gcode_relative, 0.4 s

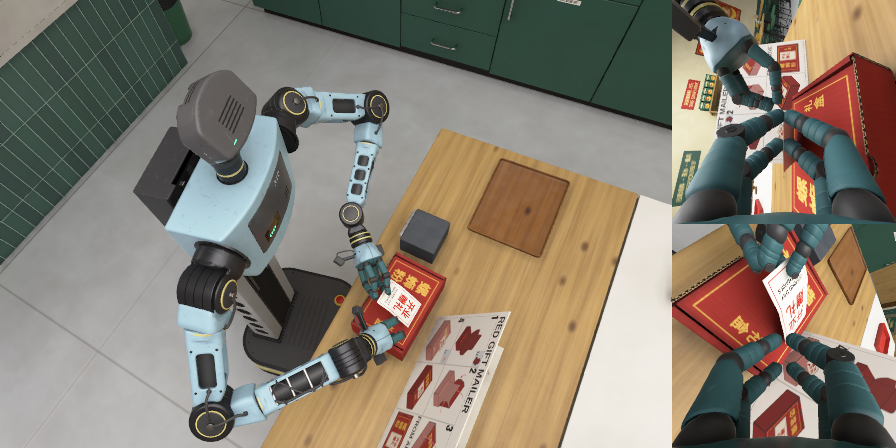R 422 -130 927, 31 60 -74, 74 34 58, 3, tips 18 -10 131, 19 10 131, -19 10 131, -19 -10 131. L 370 -46 932, 54 -79 -29, -36 10 -93, 0, tips 18 7 130, 19 -6 131, -19 -7 131, -19 6 131. Base. Camera 500 -453 2088, -23 44 -87, 95 28 -11

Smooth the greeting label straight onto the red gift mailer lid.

T1 G91 G1 X13.3 Y41.5 Z-4.9 A-0.4 B0.0 C0.7 S3.6
T2 G91 G1 X-6.9 Y2.6 Z-20.0
